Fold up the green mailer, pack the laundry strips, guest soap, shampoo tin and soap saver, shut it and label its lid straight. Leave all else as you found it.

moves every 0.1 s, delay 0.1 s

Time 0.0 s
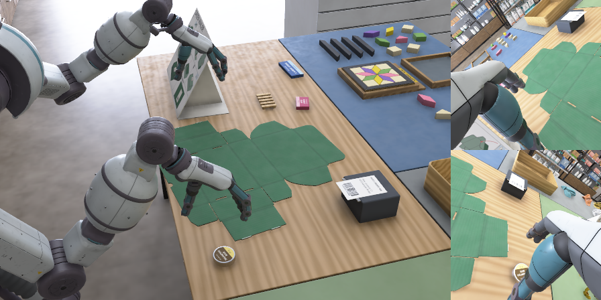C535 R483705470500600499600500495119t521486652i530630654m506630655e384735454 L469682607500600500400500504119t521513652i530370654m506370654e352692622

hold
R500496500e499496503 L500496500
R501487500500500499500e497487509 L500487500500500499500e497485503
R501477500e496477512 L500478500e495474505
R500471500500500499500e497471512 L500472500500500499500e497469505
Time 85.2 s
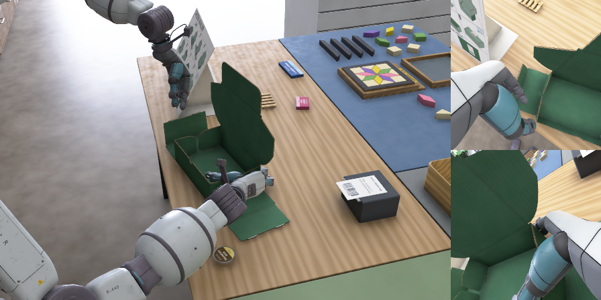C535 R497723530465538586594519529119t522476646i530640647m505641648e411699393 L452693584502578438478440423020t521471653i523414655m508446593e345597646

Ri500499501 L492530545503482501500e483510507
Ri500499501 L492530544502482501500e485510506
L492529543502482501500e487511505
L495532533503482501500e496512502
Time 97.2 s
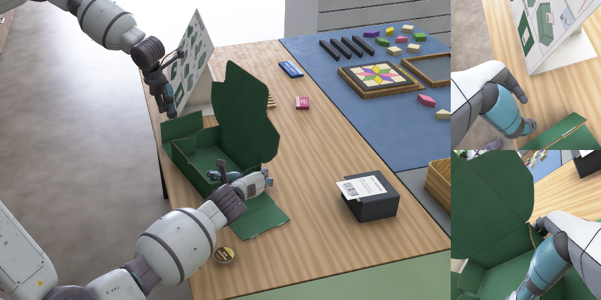C535 R497723529466538586594519529119t526486649i530637648m506636649e411700392 L444722605530587461531452418021t521471654i522413655m509446593e343611647

L509502486494501497500
L508492488489501495500
R497508502t496501501m500499501 L507492489485502493500
Rt496497500i500498502m500500501 L507492490484502493500
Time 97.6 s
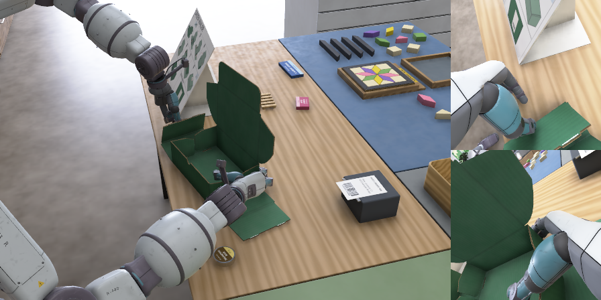C535 R498723529466537586594519529110t526500653i530630650m506632650e411700393 L449724598534581452527443423020t521470653i522413655m509446593e343615647

Rt496503503i500490506m500491505 L507493489484502493500e483505505
Rt496501502i500492505m500492504 L509493487484503492500e486505504
Rt496500501i500492504m500494503 L509494488486503493500
Rt496499499i500496501m500497500 L505497493491501496500
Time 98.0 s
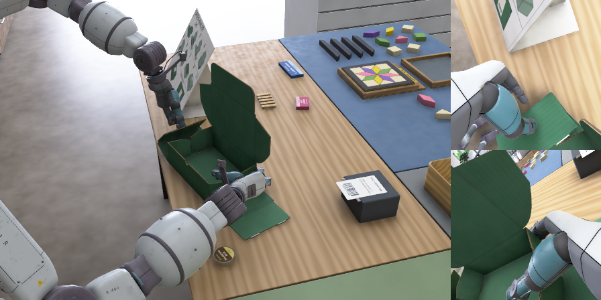C535 R497724529466537586594519529105t524499655i530624655m506625655e410701393 L453720592540564434517424437020t521470653i522413655m509446593e338618649

Rt499497499m500499500
Rt499488497i500505499m500505500 Li500501500
Rt500486496i500511496m500509499
Rt500485495i500515494m500512497
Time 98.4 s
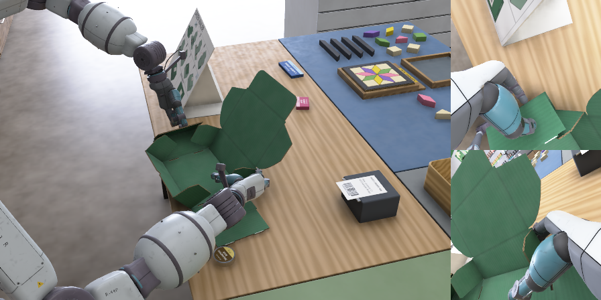C535 R497725530466536587594518530109t522494654i530624655m506624655e410701393 L454719590541559431515421441021t521470653i522413655m509446593e337618649

Rt500490495i501515492m500510495 Li500502499
R500500500i501511494 L500500500i500501500
Ri501507495
Ri500502498 L500500499
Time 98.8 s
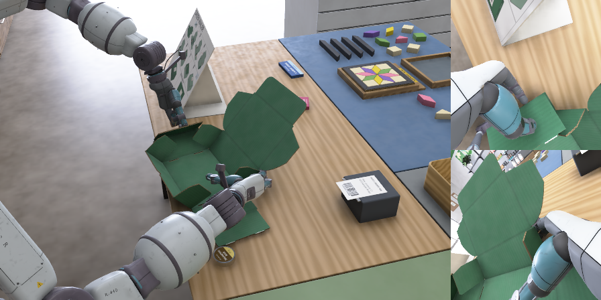C535 R497725530466535587594518530119t521479648i530642647m506637650e410701393 L454719590541559431515421441020t521470654i523414655m509446593e337618649

R500502500i500499500 L501502498499500499500
Ri500498502 L501502498
Ri500497502
Ri500496502
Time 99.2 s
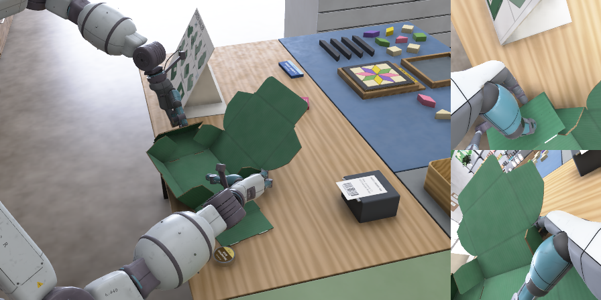C535 R497725530466535587594518530119t521478647i530643646m506638650e410701393 L454719590541558430514420442021t521471654i522413655m509446593e337618649

Ri500495502 Li500501499
Ri500495502
Ri500496502
Ri501497502 L500500499
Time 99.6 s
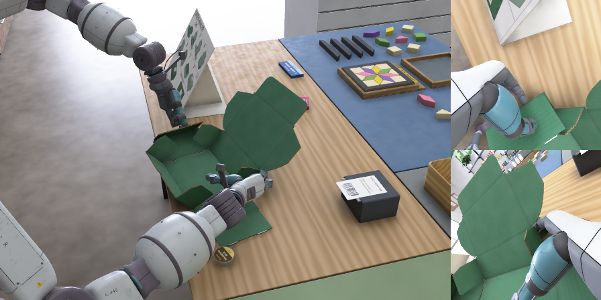C535 R497725530466535587594518530119t521478647i530639648m506638650e410701393 L454719590541558430514420442020t521471654i523414654m509446593e337618649

R499500500i501498502 L499500498
hold
hold
Li499499500
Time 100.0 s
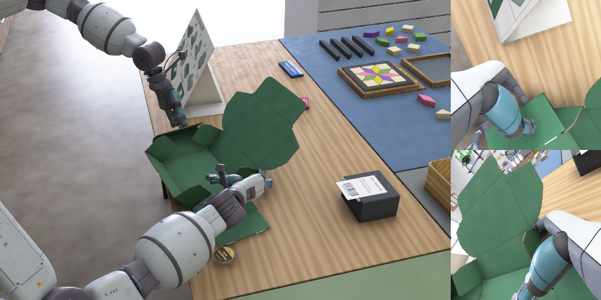C535 R497725530466535587594518530119t521479647i530637650m506638650e410701393 L454719589541558430514420442020t521471654i523414654m508446593e336618649

hold
R501499501500500502500t500498499i500502499m500502499
R502495501499499508500i500503498
R504492501498499514500
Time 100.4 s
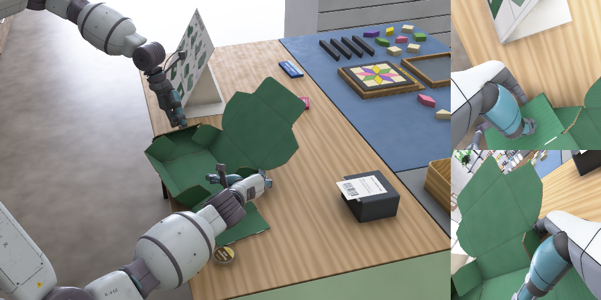C535 R497724530465535587594519529119t521478647i530637650m505639650e410701393 L454719589541558430514420442021t521471654i522413654m509446593e336618649

R505492500497499516500i500502498
R505493500497499516500 Li500501501
R504492501497498516500i500501499
R504491501497498516500 Li500501500
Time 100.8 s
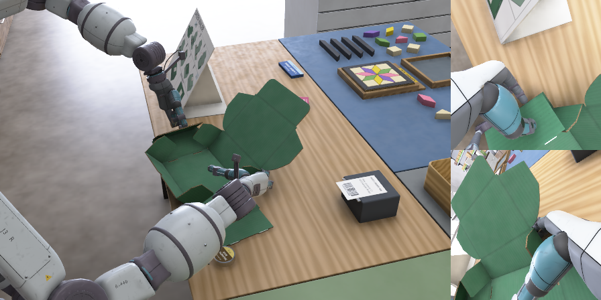C535 R498721530457529586586541529119t521477647i530640647m505640649e416697395 L454719589541558430514420442021t521471654i522413655m509446593e336618649

R505492501497499517500
R504492501497499517500i500500501
R504492501497498516500
R504492501497498516500i500499501
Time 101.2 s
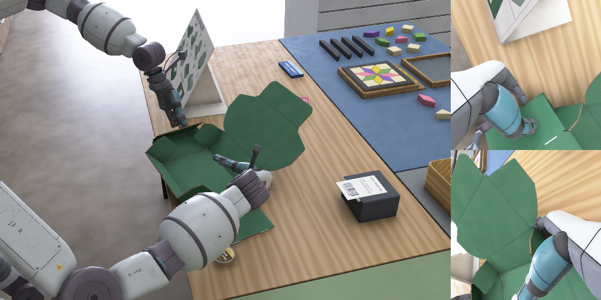C535 R500717531449520584573562529119t521477646i530641647m506640649e423693398 L454719589541558430514420442020t521471654i522414655m509446593e336618649

R505492501497499516500
R506493501497500516500
R509495501497502515500i500498500
R512497501496505515500 L498501502499501500500
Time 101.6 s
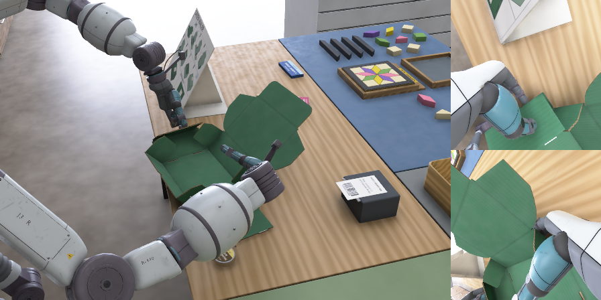C535 R502713531445510583552581526119t521476646i530640648m506640649e430689404 L454719589541558430514420442020t521471654i522414655m509446593e336618649

R513496501496506515500i500500499 L492504506495503498500
R514497494497505513500i500501500 L486506509492504497500
R516497477498503508500 L484507511491505497500
R513496464497502503500e502489479 L485507509492505496500
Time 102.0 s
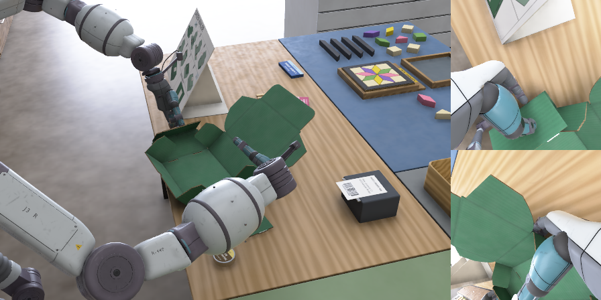C535 R507711531449503586537591518119t521477646i530639647m506640649e433686407 L451720591540553425510416446020t521471654i522414655m509446593e332620650

R498497467494503498500e495490466 L489510503494503497500
R481498477491505495500 L493510497496501498500
R467499487488506492500 L499507491497500499500
R463502493488506491500 L503505488
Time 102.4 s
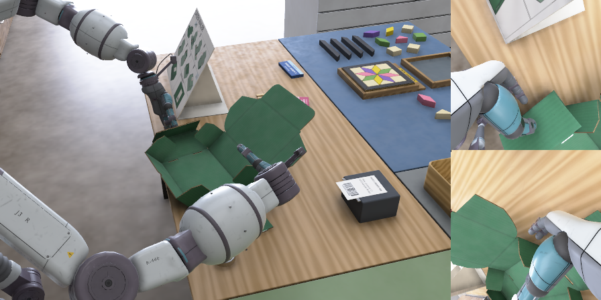C535 R507710518455511588539592508119t521477646i530640648m506640649e431683394 L446724592538544419504411454020t521471654i522414655m509446593e325624651

R471510496492504493500 L506503487499500499500
R483514498495502497500 L506499488
R493510499498501499500 L506490489498500500500e505495500
Rm497504499 L507481489
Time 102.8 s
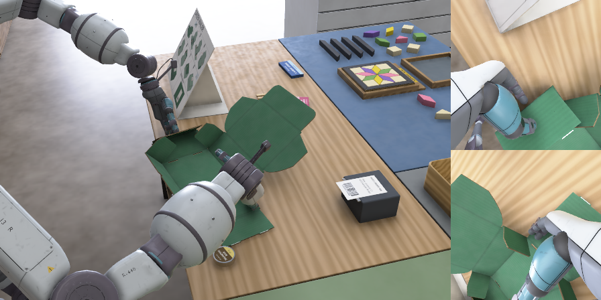C535 R496713515464529589550586493119t521476646i530640648m509637650e426681382 L448724587539542418503410456020t521471654i522414655m509446593e329625650

L507479487
Rm495508498 L508480485
L509482482
Rm494509497 L509486484
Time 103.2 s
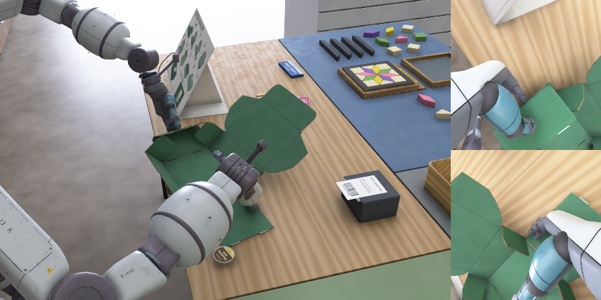C535 R495714515464529589551585492119t521477646i530640648m510635650e425681381 L450716582539541417504410457021t521471654i522414655m509446593e330623650

Rm493510497 L506493490
L501500501
Rm492511497 L494509514502500500500
Rm491511496 L488510523505500501500e489495503
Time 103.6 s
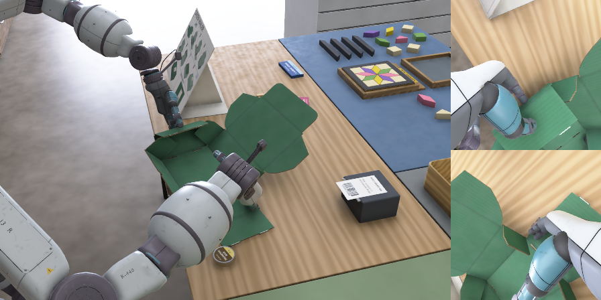C535 R495713515464529589551585493119t521477646i530640648m510637650e426681381 L452713578539541417504410457021t521471654i522414655m509446593e332622650

Rm491511496 L483498527507499503500e483486505
Rm490511495 L484481523509498504500
Rm490511495 L488468513511498504500
Rm490511495 L494466503510499504500
